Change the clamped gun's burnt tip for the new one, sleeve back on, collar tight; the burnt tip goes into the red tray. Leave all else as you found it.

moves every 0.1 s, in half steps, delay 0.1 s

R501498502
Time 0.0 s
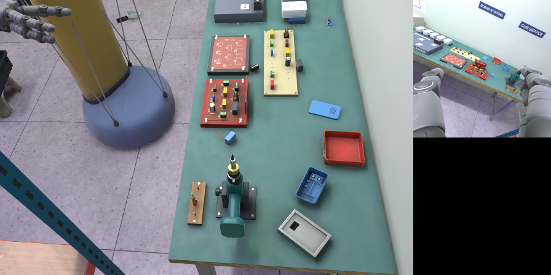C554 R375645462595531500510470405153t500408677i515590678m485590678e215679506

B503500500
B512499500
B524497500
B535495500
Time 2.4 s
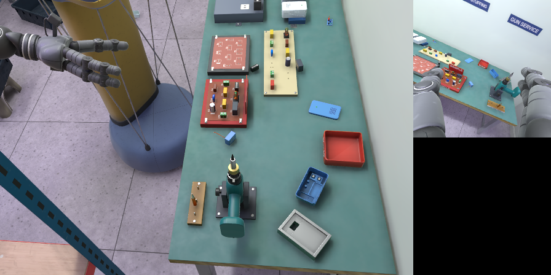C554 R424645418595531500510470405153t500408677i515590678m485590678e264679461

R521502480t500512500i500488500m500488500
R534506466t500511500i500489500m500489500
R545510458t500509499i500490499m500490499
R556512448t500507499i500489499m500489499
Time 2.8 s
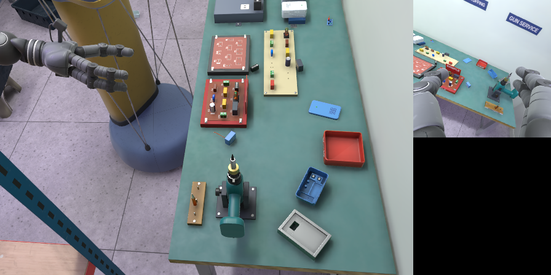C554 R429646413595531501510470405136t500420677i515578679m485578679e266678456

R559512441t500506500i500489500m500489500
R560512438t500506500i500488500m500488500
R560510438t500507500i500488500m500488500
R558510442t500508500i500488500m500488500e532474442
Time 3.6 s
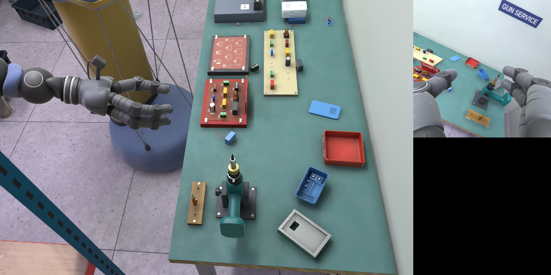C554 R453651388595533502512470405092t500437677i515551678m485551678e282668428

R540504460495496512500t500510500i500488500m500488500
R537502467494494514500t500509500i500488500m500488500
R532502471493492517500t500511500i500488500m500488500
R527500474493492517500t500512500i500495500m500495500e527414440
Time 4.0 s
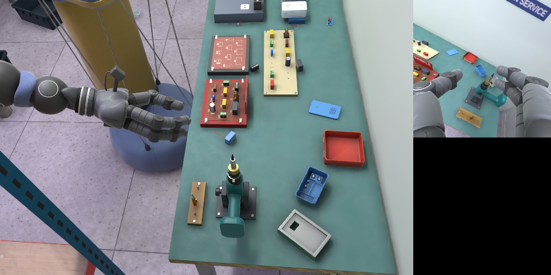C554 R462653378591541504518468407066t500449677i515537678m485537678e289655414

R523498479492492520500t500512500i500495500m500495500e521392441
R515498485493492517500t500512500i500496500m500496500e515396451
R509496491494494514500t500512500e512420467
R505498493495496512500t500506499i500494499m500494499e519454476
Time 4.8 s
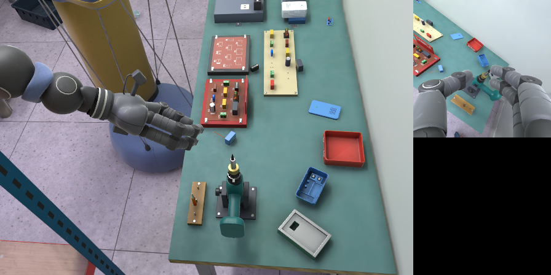C554 R468655371579561509536467413035t500470677i515526678m485526678e299627397

R509496495494494514500i500501500m500501500
R507498496493492517500
R510496497494492519500
R510496497492492520500
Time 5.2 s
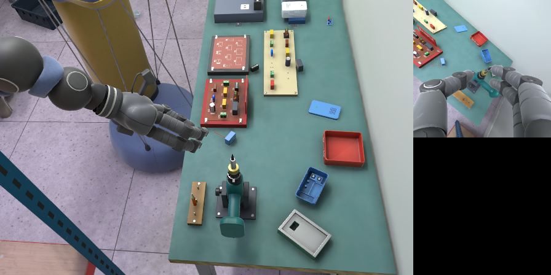C554 R470655369571570510544468416034t500471677i515527678m485527678e310629392

R509496495491490521500
R508496498492490520500e570494478
R506494499494492519500e553480481
R504494500495494516500e538466482
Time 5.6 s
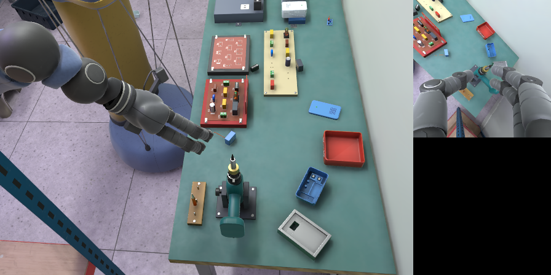C554 R472655368559580511554471421034t500471677i515527678m485527678e325630388

R504494500494494514500e526454484
R504496500493494513500e519446485
R503496501495494512500e518444486
R503496501495494512500e518448488
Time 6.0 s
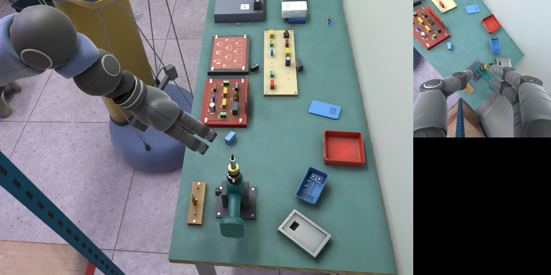C554 R473655367550586511560474425034t500471677i515527678m485527678e332620384

R503496501495494512500e521448489
R503496501495496512500e518446491
R501496502497496511500e522448490
R501496502497494511500e525450491
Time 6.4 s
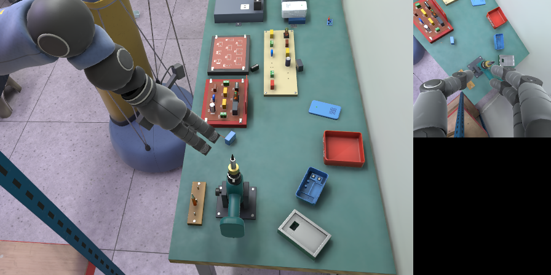C554 R473656366542590510565477428034t500471677i515527678m485527678e336608381

R503496501495494512500e526448493
R503496501494494514500e529446496
R503494501494494514500e532442496
R504496503494494514500e532442496
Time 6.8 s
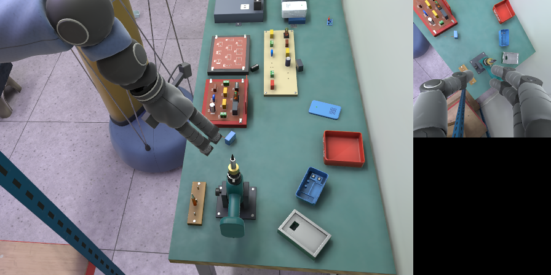C554 R473656366534593509570481431034t500471677i515527678m485527678e341596380

R502496504494494514500e536438499
R501494502495492516500e541434501
R503494501493490517500e549430503
R504496500492492520500e557430506
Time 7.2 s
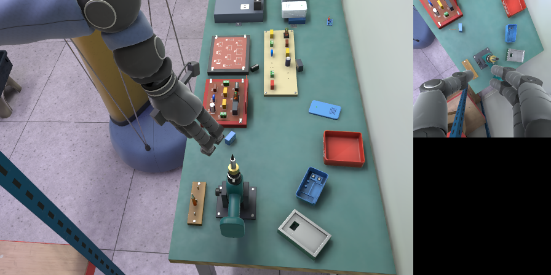C554 R474656365522597507576487436034t500471677i515527678m485527678e348582379

R504496503492492520500e561432508
R504496503492492518500e558438510
R502496504493492517500e556446511
R501496502494492514500e551454511
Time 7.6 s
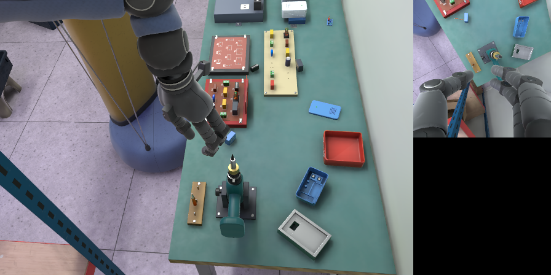C554 R474656365508600503581495442034t500471677i515527678m485527678e360567381

R501496502495494512500e540464511
R499496503496496509500
R500496504
hold
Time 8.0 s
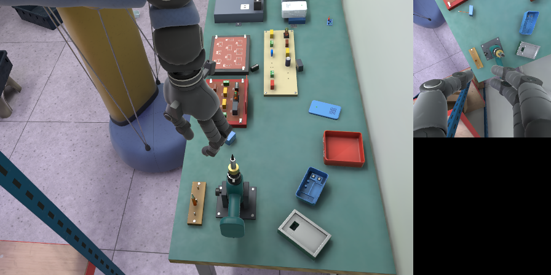C554 R474656365500600500583500445034t500471677i515527678m485527678e368559383

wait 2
R500496504
R501494506
R502494508
R501494506
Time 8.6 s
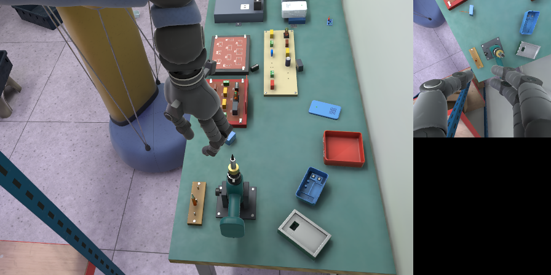C554 R475655365500600500583500445034t500471677i515527678m485527678e369558383

hold
hold
Rt500501500i500499500m500499500e505496502
R514500504t500503500i500498500m500498500e519484506
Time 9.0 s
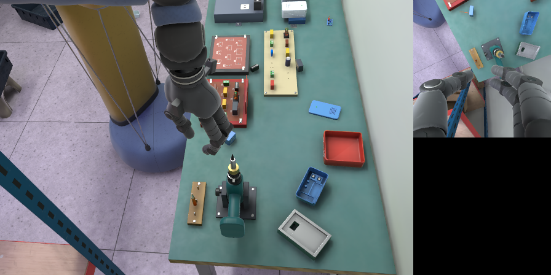C554 R475655366500600500583500445034t500471677i515527678m485527678e369558383

R530502505t500510497i500493498m500493498e540474511
R551506502t500503499i500498499m500498499e561464517
R565512499t500509497i500493498m500493498e573474518
R559524500t500497501i500502501m500502501e566502510
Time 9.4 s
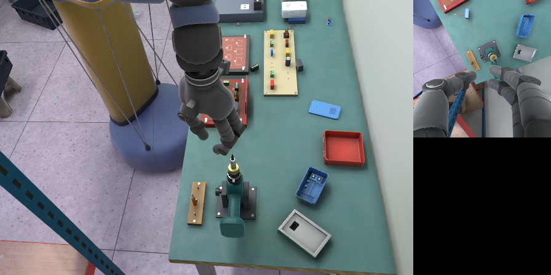C554 R483657365500600500584501445024t500477675i515523677m485523677e376552386

R539542502t500496502e548522501
R519552501
R504556503i500501501m500501501
R497558504
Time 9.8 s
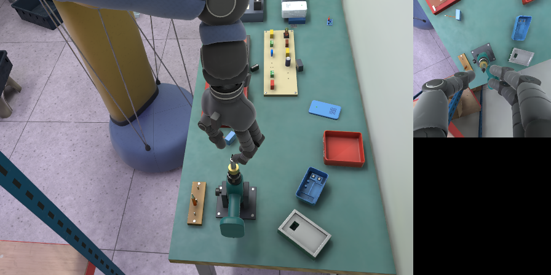C554 R491667365499600500583501445028t500474677i515524678m485524678e387553387

R497556504
R500546504
R500534504
R500518504
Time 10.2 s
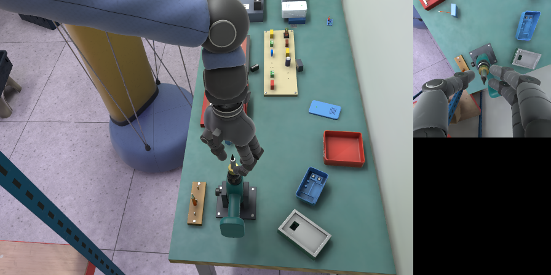C554 R491679365500600500583500445028t500474677i515524678m485524678e388560385

hold
hold
hold
hold
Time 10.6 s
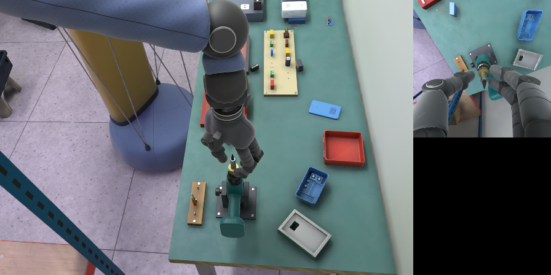C554 R491680365500600500583500445028t500474677i515524678m485524678e388562385

hold
R499504503t500501500i500499500m500499500
R498510501
R498514501
R499512503
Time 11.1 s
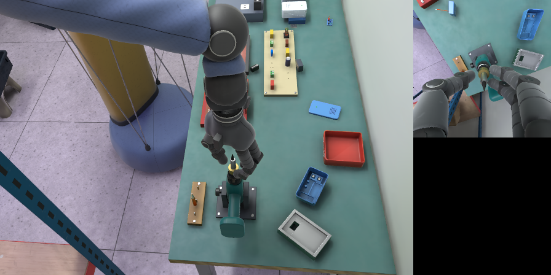C554 R491682365500600500583500445027t500475677i515524678m485524678e388563385

R500510504
R500506504
hold
hold
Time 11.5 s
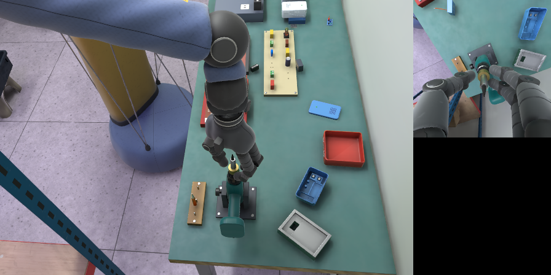C554 R491685365500600500583500445026t500475677i515524678m485524678e389565384

Rt500504500i500495500m500495500
Rt500505500
Rt500505500i500495500m500495500
Rt500505500i500494500m500494500
Rt500505500i500495500m500499500
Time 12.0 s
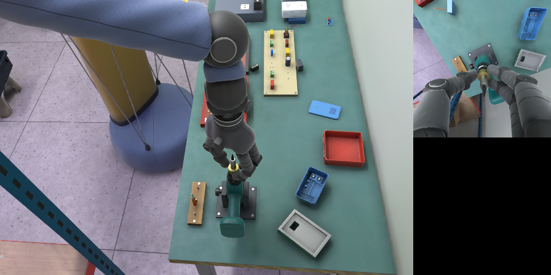C554 R491685365500600500583500445018t500479677i515519678m485520678e389565384

Rt500501499i500499499m500498499
Rt500509496i500494497m500492497
R499498503t500517492i500487494m500485494
Rm500486495
R499496503500494500500i500488496
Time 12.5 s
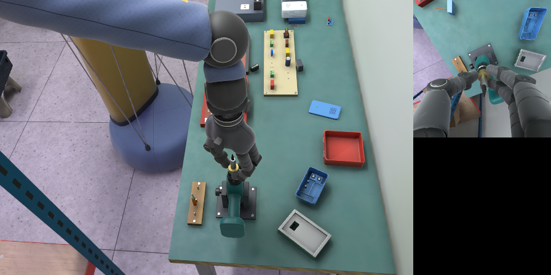C554 R491685365500600500583500445013t500482676i515517678m485518678e389565384

R499496503500486500500t500515494
R499496503500476500500
R499496503499466498500
R499496503499450498500
